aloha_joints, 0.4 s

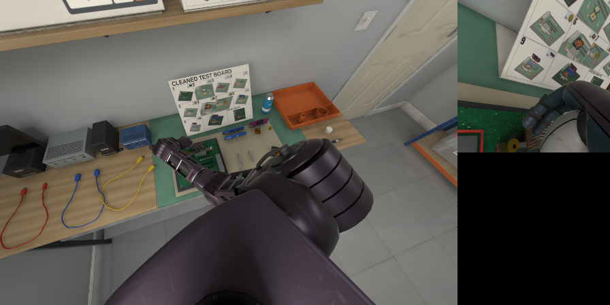R joints 21 -10 -8 70 -42 -81 74, 521 -133 90, 0 0 -100, 48 -88 0, 21, tips 12 23 105, 20 56 105, 5 56 105, -8 35 54, -19 34 49. Torso joints 849. Base. Head -42 62. Camera 99 -45 751, 35 -32 -88, -67 -74 0
[0.367, -0.174, -0.136, 1.221, -0.733, -1.414, 1.289, 0.26, 0.012, 0.023, 0.105, 0.020, 0.056, 0.105, 0.005, 0.056, 0.105, -0.008, 0.035, 0.054, -0.019, 0.034, 0.049, 0.849, 0.000, 0.000, 0.000, -0.732, 1.077]

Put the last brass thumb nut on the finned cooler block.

[0.367, -0.175, -0.135, 1.217, -0.734, -1.410, 1.291, 0.27, 0.012, 0.023, 0.105, 0.020, 0.057, 0.105, 0.005, 0.057, 0.105, -0.008, 0.034, 0.056, -0.018, 0.033, 0.050, 0.865, 0.000, 0.000, 0.000, -0.731, 1.077]
